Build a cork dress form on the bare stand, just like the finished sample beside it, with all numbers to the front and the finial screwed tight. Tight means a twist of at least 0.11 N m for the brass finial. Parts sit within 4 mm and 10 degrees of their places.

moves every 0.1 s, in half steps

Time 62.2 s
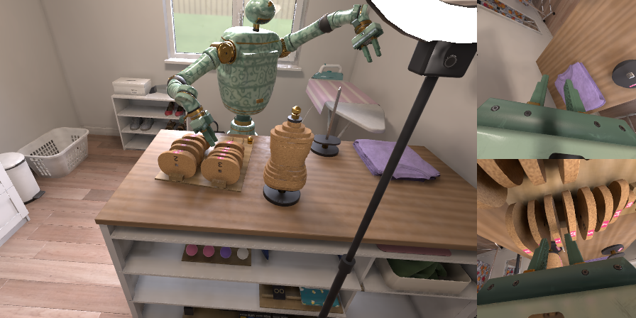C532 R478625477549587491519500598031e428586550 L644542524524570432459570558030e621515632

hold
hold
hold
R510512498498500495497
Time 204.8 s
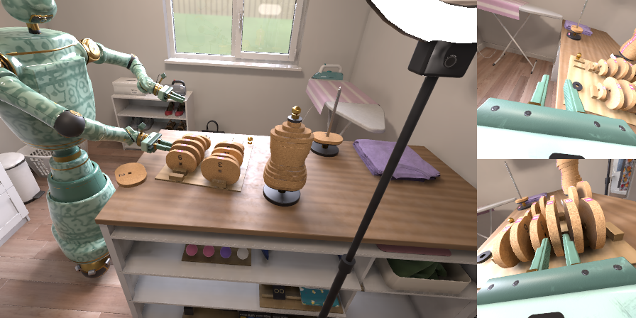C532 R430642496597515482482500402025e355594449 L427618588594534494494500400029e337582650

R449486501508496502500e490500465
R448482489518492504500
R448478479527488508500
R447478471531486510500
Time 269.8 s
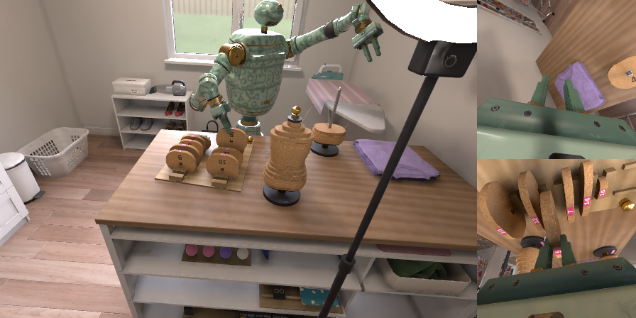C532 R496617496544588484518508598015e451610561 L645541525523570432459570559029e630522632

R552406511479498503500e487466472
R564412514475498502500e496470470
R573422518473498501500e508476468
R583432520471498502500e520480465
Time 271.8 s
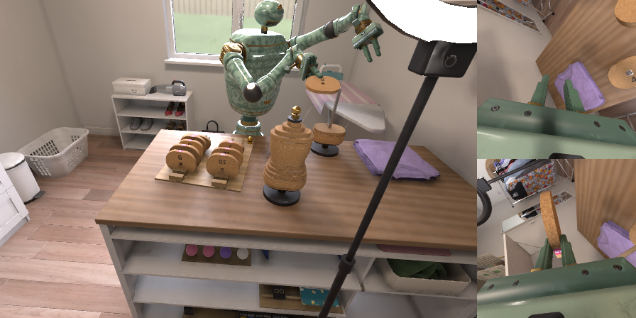C532 R594565525537529412504595532015e520587537 L645541525523570432459570559029e630522632

R590492563468498503500e575474528
R588500567470498504500e573476533
R582508571472498505500e570482539
R576514570473498505500e566486543
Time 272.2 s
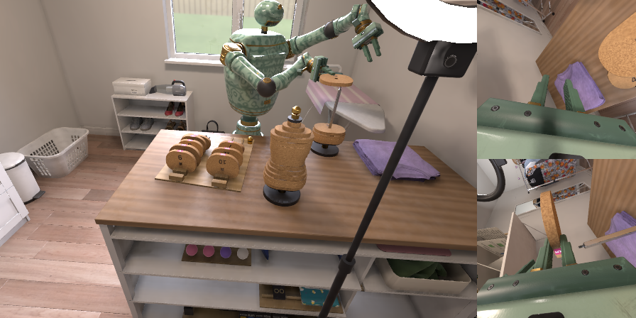C532 R612565539537509408502599510015e536582545 L645541525523570432459570559029e630522632

R562522561479498503500
R544534544486498502500
R523532526490498502500
R508516510
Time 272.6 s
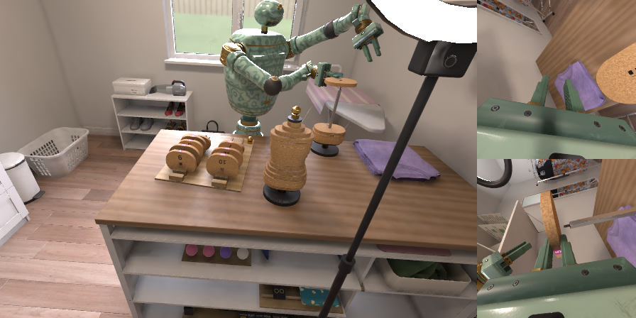C532 R620571548538499408500600499015e544582552 L645541525523570432459570559029e630522632

hold
hold
hold
R504502495
R508506493
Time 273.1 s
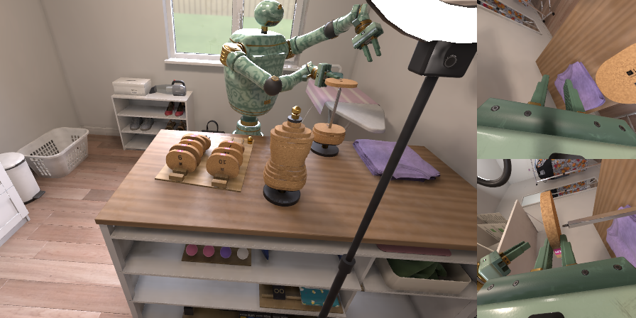C532 R621572547538500408500600500015e544582552 L645541525523570432459570559029e630522632

hold
hold
hold
R497510501
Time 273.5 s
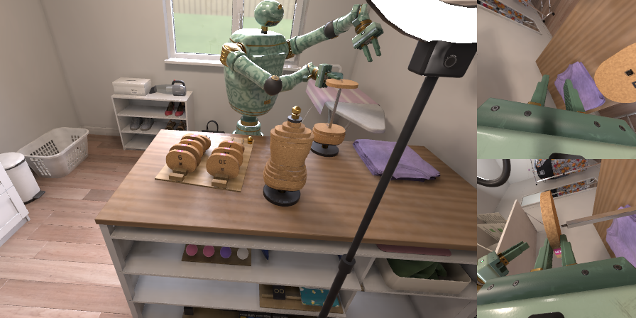C532 R621572547538500408500600500015e544581552 L645541525523570432459570559029e630522632

R499524502
R499528502
R499522502
R497512501
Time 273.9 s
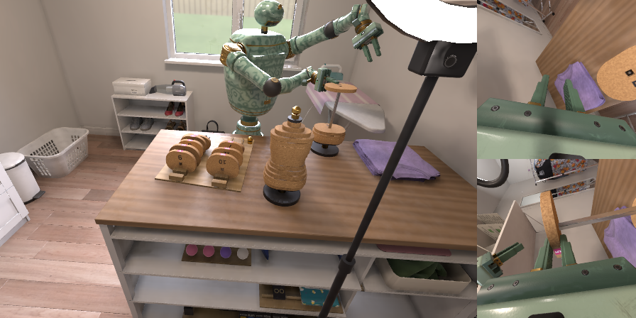C532 R621577547538500408500600500015e544584552 L645541525523570432459570559029e630522632

hold
R500500500
hold
R499502502
R499526502e497504501
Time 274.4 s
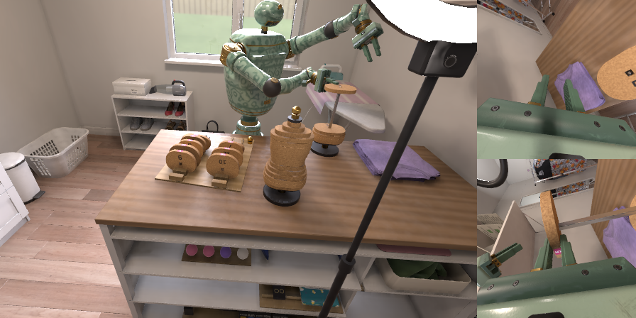C532 R621578547538500408500600500015e544584552 L645541525523570432459570559029e630522632

R500556500e496514505
R500582500e494528508
R499600502502500501500e494534513
R499606502e494536517
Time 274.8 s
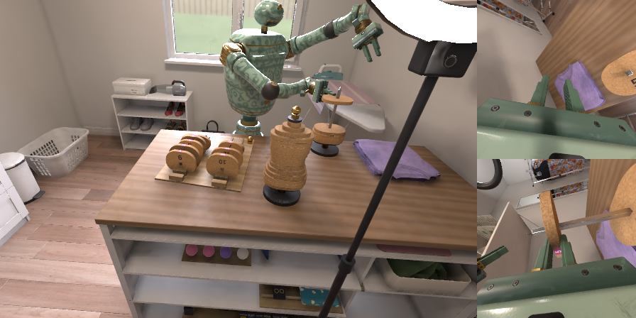C532 R621594547538500407500600500015e542589554 L645542525523570432459570559029e630522632

R499606502e497534521
R499602502e499532522
R500590500e503528523
R500570500e502520521
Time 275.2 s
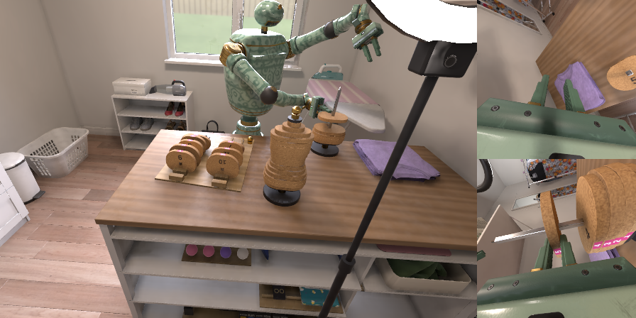C532 R621616547538499407500600499015e542596559 L645541525523570432459570559029e630522632

R499550502502500501510e501514516
R499526502502500501506
hold
hold
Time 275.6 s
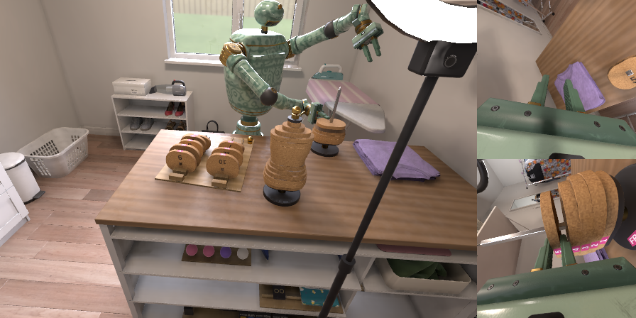C532 R621622547538500407500600500015e542598561 L645541525523570432459570559029e630522632

hold
R500500500
hold
hold
